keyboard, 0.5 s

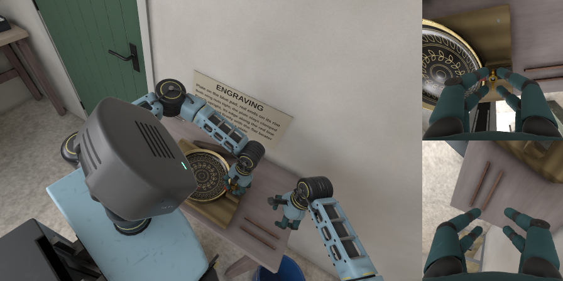R 343 714 248, -1 100 1, 4 -1 100, 37, tips 18 -27 131, 19 27 131, -19 26 131, -19 -26 131. L 189 744 364, -2 100 0, 77 1 -64, 12, tips 18 14 131, 19 -14 131, -19 -14 131, -19 14 131. Base. Camera 855, 10 79 61, 99 -13 0

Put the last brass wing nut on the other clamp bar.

R> x1 L> a56 r12 w76 i3 q15 l3 z14 thumb 0 3 0 index 0 -3 0 middle 0 -3 0 ring 0 3 0
